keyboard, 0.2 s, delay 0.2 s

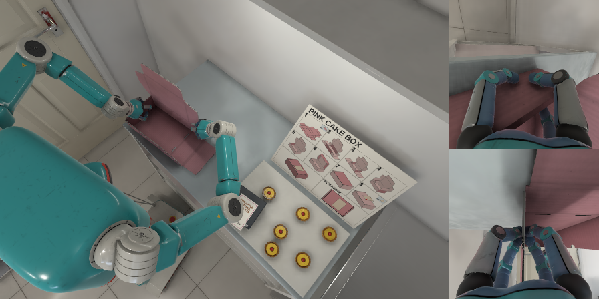R -121 983 548, -58 70 42, -82 -50 -29, 1, tips 0 -8 121, 7 0 122, 0 7 122, -8 0 122. L -362 1006 664, 30 81 50, -20 -46 86, 21, tips 0 19 120, 19 0 119, 0 -16 119, -16 0 119. Base. Camera 1886, 0 91 42, 100 0 0

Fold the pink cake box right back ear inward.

R> x1 thumb 0 -10 7 index 19 -3 19 middle -1 17 17 ring -18 -4 17 L> d3 r7 w1 e1 z9 thumb 0 7 3 index 3 0 4 middle 0 -4 5 ring -3 0 4
